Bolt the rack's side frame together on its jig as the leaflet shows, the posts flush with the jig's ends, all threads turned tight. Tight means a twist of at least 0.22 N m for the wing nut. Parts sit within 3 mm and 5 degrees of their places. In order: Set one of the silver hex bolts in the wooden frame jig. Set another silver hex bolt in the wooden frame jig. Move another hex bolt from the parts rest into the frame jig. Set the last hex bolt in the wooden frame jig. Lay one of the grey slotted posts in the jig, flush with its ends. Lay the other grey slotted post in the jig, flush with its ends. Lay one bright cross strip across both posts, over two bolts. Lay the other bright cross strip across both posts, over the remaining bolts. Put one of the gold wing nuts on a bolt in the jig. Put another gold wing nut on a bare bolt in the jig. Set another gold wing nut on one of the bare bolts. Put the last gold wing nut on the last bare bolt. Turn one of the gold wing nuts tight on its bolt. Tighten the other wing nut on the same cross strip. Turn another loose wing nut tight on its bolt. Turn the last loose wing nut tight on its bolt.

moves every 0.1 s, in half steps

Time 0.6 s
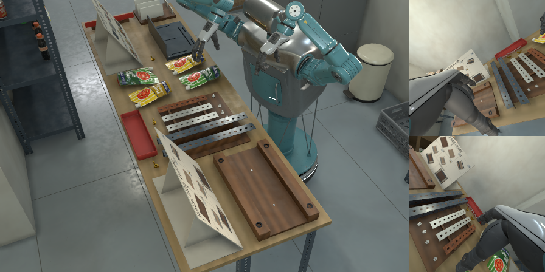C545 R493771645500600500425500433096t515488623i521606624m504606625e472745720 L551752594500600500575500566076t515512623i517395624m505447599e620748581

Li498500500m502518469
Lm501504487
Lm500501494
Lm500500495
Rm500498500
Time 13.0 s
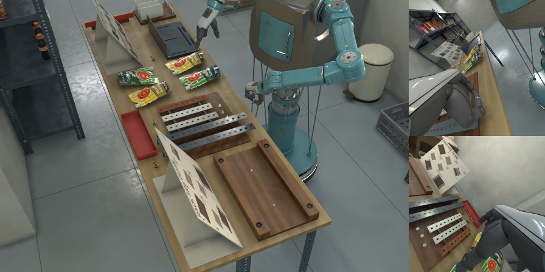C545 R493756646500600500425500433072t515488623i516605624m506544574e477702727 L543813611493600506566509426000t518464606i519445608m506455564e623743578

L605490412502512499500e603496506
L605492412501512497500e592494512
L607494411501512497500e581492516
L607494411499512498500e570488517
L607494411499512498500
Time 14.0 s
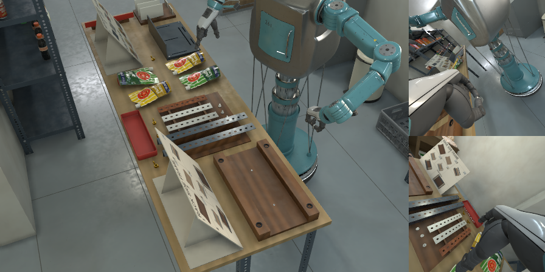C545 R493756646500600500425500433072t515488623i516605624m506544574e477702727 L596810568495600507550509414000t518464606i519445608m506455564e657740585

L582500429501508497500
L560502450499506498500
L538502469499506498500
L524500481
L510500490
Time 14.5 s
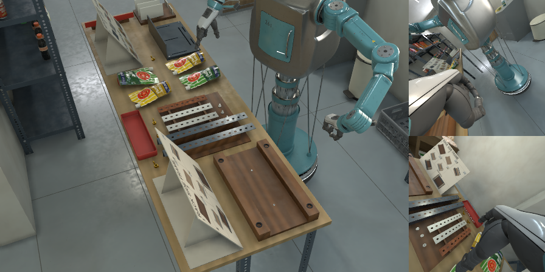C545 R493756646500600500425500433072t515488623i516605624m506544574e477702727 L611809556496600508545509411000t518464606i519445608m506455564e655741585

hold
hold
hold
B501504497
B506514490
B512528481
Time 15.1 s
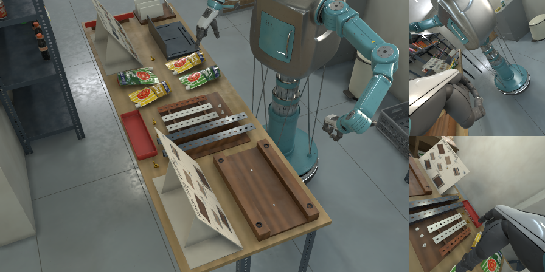C545 R493756646500600500425500434072t515488623i516605624m506544574e478702726 L611809555496600508545509411000t518464606i519445608m506455564e654741581

B517540472
B520548466
B522551464
B521549466
B517541471
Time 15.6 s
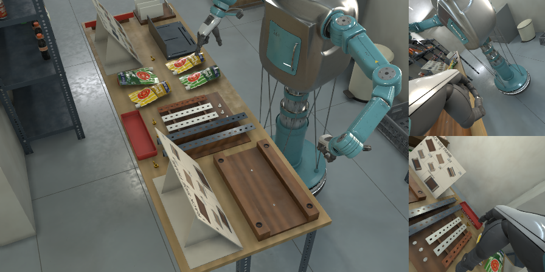C545 R494756631500600500417500444072t515488623i516605624m506544574e490702714 L599809526497600508533509406000t518464606i519445608m506455564e646741549

B512529479
B506515490
B502507495
B503514490
B506529481
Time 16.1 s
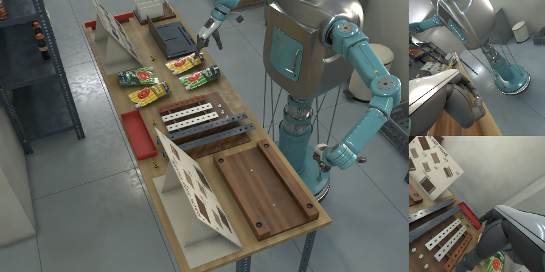C545 R494756627500600500414500449072t515488623i516605624m506544574e494702709 L594809516498600508528508404000t518464606i519445608m506455564e642741535

B510544473
L502506492 B512552468
B513555465
B512551467
B510543472
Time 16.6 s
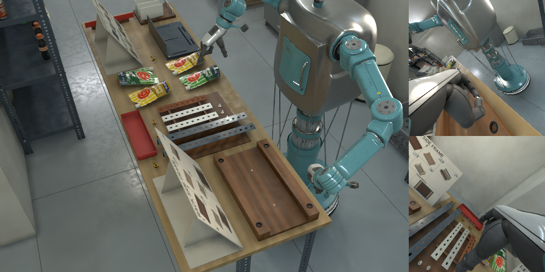C545 R498756614500600500409500458072t515488623i516605624m506544574e508702695 L585809493499600509517509402000t518464606i519445608m506455564e634741506

B507531480
B503516490
Li501504498
hold
hold
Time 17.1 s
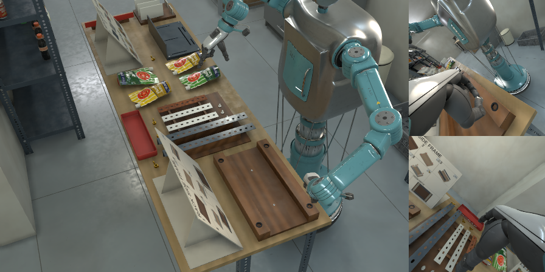C545 R499756608500600500407500463072t515488623i516605624m506544574e512702691 L580809484499600509513509401000t518464606i519446608m506455564e631741496

hold
hold
hold
hold
hold
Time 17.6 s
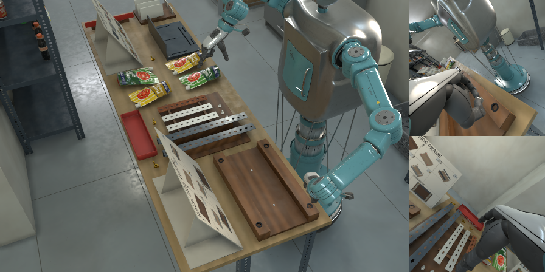C545 R499756609500600500407500462072t515488623i516605624m506544574e512702691 L580809484499600509513509401000t518464606i519446608m506455564e631741496

hold
L500504500500508500500
L501508502500516500500
L500514504500524500500
L500518504500530500500
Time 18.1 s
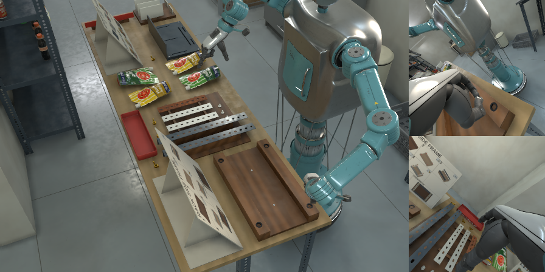C545 R499756609500600500407500462072t515488623i516605624m506544574e512702691 L580811484500600509502509400000t518464606i519446608m506455564e628742496

L500520504500540500500
L501524506500548500500
L501526506500550500500
L501526506500548500500
L502520504500536500500
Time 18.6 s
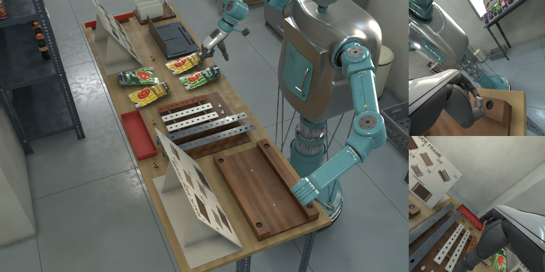C545 R499756609500600500407500462072t515488623i516605624m506544574e512702691 L581817486503600508462509408000t518464606i519446608m506455564e619746497

L502512504500522500500
L501506502499512498500
L500504500499508498500
L500502500500504500500
hold
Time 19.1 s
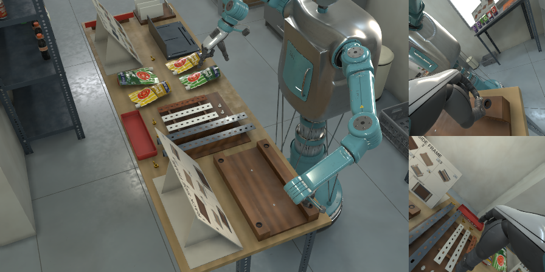C545 R499756609500600500407500462072t515488623i516605624m506544574e512702691 L581819486505600508451509413000t518464606i519446608m506455564e616747497

hold
hold
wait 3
L499506498500490500500
L500512496500482500500
L502516495500476500500
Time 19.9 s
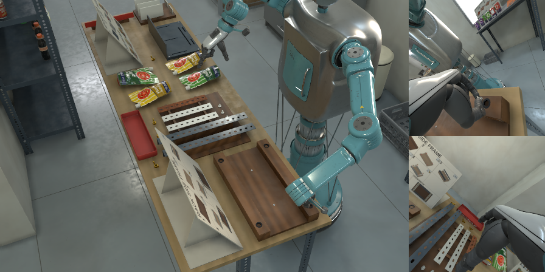C545 R499756609500600500407500462072t515488623i516605624m506544574e512702691 L581820486504600508455509411000t518464606i519446608m506455564e617747497

L502514495500478500500
L502512495498486501500
L499512498
L500510500
L500508500
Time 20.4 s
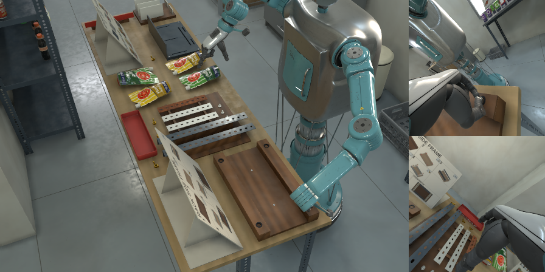C545 R499756609500600500407500462072t515488623i516605624m506544574e512702691 L581824485503600508466508406000t518464606i519446608m506455564e617749498

L500508500
L500508500
hold
hold
hold
Lt501499500i500502499
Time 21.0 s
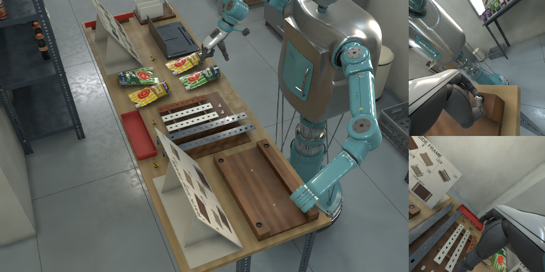C545 R499756609500600500407500462072t515488623i516605624m506544574e512702691 L581825485503600508466508406000t518464605i519446608m506455564e617749498

Lt500500501i500501500
Lt500501500i500499500
Lt500502500i500498500
Lt500503501i500498500
Lt500503500i500497500
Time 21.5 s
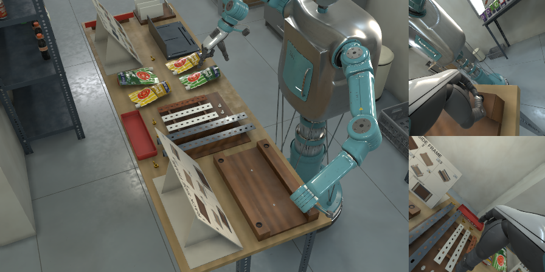C545 R499756609500600500407500462072t515488623i516605624m506544574e512702691 L581825485503600508466508406001t518465606i519443608m506455564e617749498

Lt500503500i500497500
Lt500501500i499496500m500501503
Lt500499500m500500506
Lt500499500m500500506
Lm500500506
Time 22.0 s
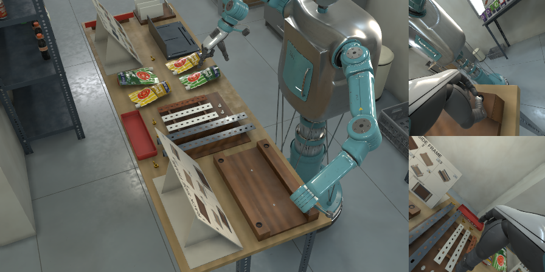C545 R499756609500600500407500462072t515488623i516605624m506544574e512702691 L581825485503600508466508406004t518467606i518439608m506456570e617750498

Lm500501504
Lm500500502
L500490500t500502501i500498500m500500501e501488497
L500470500500498500500m500500501
L492456515500492500500i500499500
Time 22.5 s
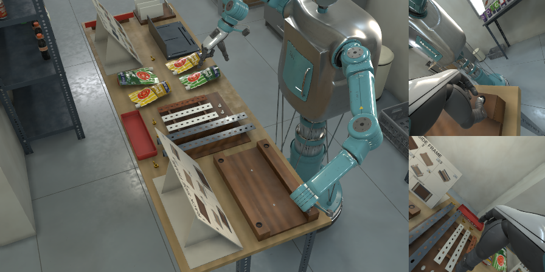C545 R499756608500600500407500462072t515488623i516605624m506544574e512702691 L581823485503600508467508406006t518468607i518437608m507457574e617747497

L479456541502482499500t500501500
L462466570502474499500
L447476596500468500500
L438486613500464500500
L436492618501462502500e511492499
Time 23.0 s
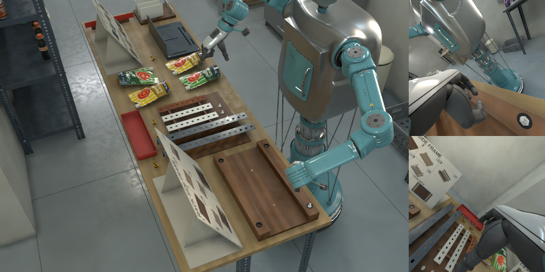C545 R499756609500600500407500462072t515488623i516605624m506544574e512702691 L570815505501600508490508401007t518469606i518437608m507457574e625744496

L434494619501462502500
L434496619503462501500
L435498621503462501500
L434500619501462502500
L434500619501462502500e454504504
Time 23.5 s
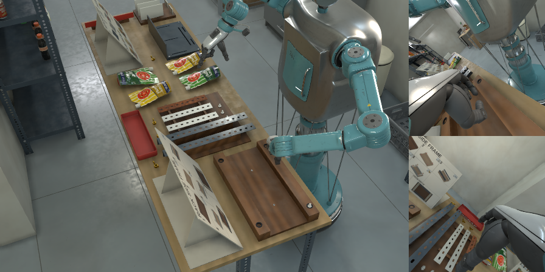C545 R499756608500600500407500462072t515488623i516605624m506544574e512702691 L554813533499600508520508402007t518469606i518437608m507457574e621744496

L435500621501464502500e442500506
L435500621501464502500e429500511
L434504619501462502500
L435504616501462502500
L438502614499466503500e406520536
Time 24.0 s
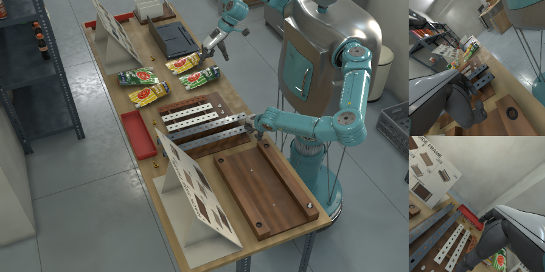C545 R499756608500600500407500462072t515488623i516605624m506544574e512702691 L536814566496600507555508417007t518469606i518437608m507457574e602744500

L438502614499466503500e411542545
L435506616501464502500
L431506618501462502500
L431508618499460503500
L432514620500460504500
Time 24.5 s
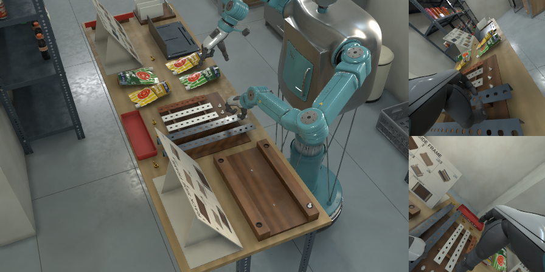C545 R499756608500600500407500462072t515488623i516605624m506544574e512702691 L519815597495600505578507438007t518469606i518437608m507457574e577758517

L434524619500462504500e425562619
L444532603499466503500e441550615
L462538565499474503500
L482536530499484503500
L494528510498492501500
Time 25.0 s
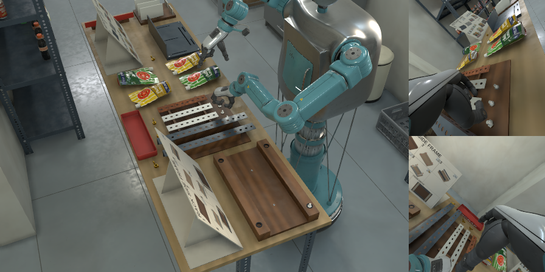C545 R499756609500600500407500463072t515488623i516605624m506544574e512702691 L507823618492600504591508461007t518469606i518437608m507457574e565770540

L497518504500496500500
L498512501
hold
hold
hold
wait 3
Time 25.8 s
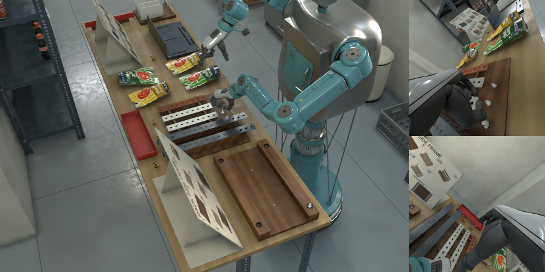C545 R499756609500600500407500462072t515488623i516605624m506544574e512702691 L507825618492600504592508462007t518469606i518437608m507457574e566772542

L502516504
L505530509
L505534509
L502530504
L500522500
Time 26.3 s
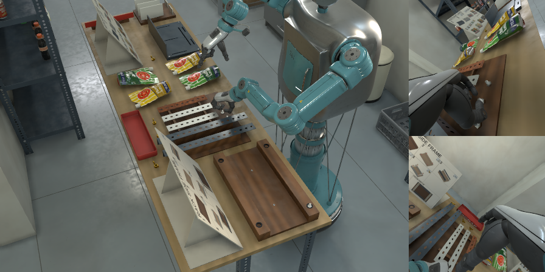C545 R499756609500600500407500462072t515488623i516605624m506544574e512702691 L507831620492600504592508462007t518469606i518437608m507457574e567775544

L500514500
hold
hold
hold
Lt500495500i500505500
hold
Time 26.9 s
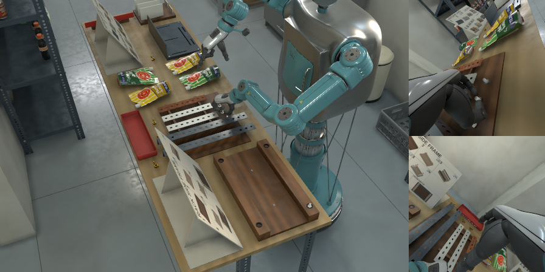C545 R499756609500600500407500462072t515488623i516605624m506544574e512702691 L507833620492600504592508462004t518467607i518439608m507457574e567776544

Li501505500
Li501505500
Lt500499500i501505500
Lt500499500i501505500
Lt500501499i500501499
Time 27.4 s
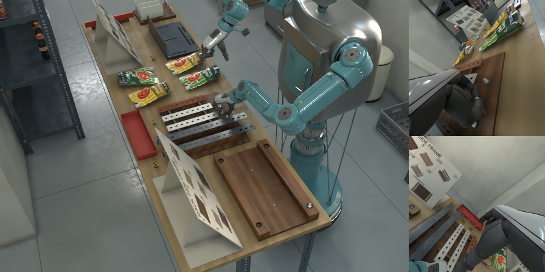C545 R499756609500600500407500462072t515488623i516605624m506544574e512702691 L507833620492600504592509462000t518464607i519445609m507457574e567776544

Lt500499498i500502498m500500497
hold
Lt500496498i500504498m500500497
Lm500500497
Lm500500497
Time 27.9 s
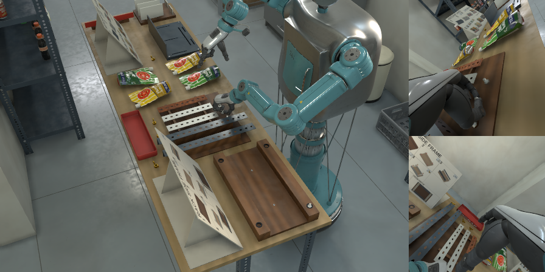C545 R499756609500600500407500462072t515488623i516605624m506544574e512702691 L507833620492600504592508462000t517464606i519446608m507457570e567776544

Lt501496499m500500497
L500496500m500500497
L500488500m500500497
L499476498500498500500
L499466498e490480494
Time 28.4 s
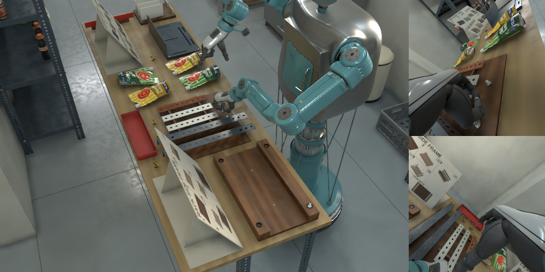C545 R499756609500600500407500462072t515488623i516605624m506544574e512702691 L507830619492600504592508463000t518464606i519446608m507457566e567775544

L502452495500498500500m500499499e488472486
L503436485500498500500
L507432458500496500500
L513436418500496500500
L520450388500496500500e545460406
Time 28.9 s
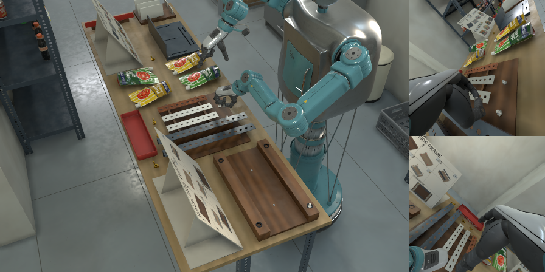C545 R499756609500600500407500462072t515488623i516605624m506544574e512702691 L509814607492600503593509465000t518464606i519446608m507456565e568767533

L522466375500494500500e561462402
L523478372499494498500e571466408
L522486371499494498500e579466415
L522490371e586464423
L524494370500496500500e590464434
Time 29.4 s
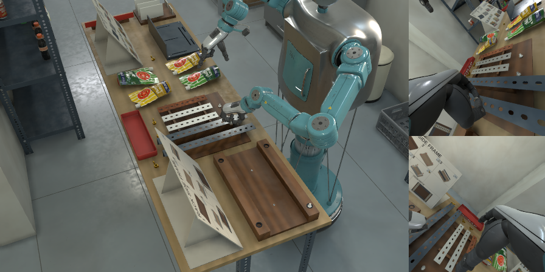C545 R499756609500600500407500462072t515488623i516605624m506544574e512702691 L516809573492600503595509470000t518464606i519446608m507456565e587758510

L524494370500494500500
L522496371499494498500
L521498369499494498500
L521498369500494500500
L522498371500494500500
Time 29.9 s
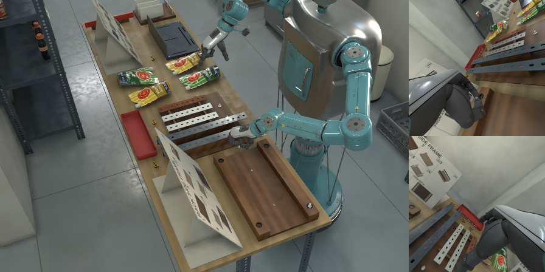C545 R499756608500600500407500462072t515488623i516605624m506544574e512702691 L522808538491600503596509475000t518464606i519446608m507456565e611749499

L524500370500494500500
L524502370499494498500
L524504370499494498500
L522504371500496500500
L522504371500496500500e517490498
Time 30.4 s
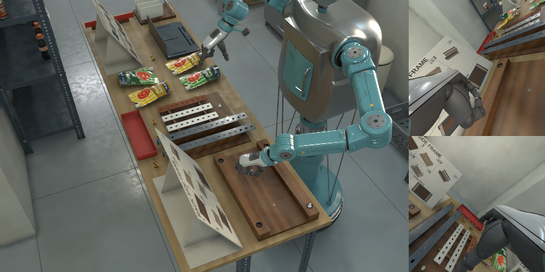C545 R499756609500600500407500462072t515488623i516605624m506544574e512702691 L528809503492600502598509480000t518464606i519446608m507456565e624745496

L522506371498494501500
L522508371498494501500
L523516372499496498500
L522526375499496498500
L517534400498496501500
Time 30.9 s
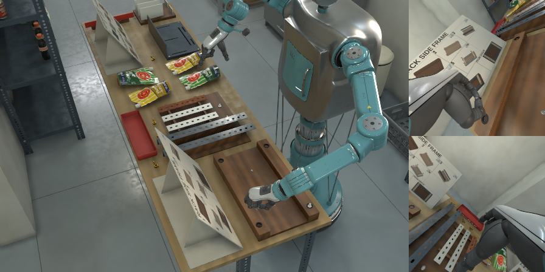C545 R499756609500600500407500462072t515488623i516605624m506544574e512702691 L534812473492600502598508484000t518464606i519446608m507456565e622747497

L510538438498496501500
L506532472
L502522490
L501514497
L500508500
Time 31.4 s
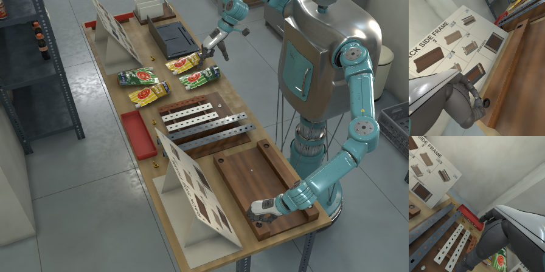C545 R499756609500600500407500462072t515488623i516605624m506544574e512702691 L535819464491600501599509486000t518464606i519446608m507456565e616752498

L500504500
hold
hold
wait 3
L499512503500492500500
L499522503500486500500
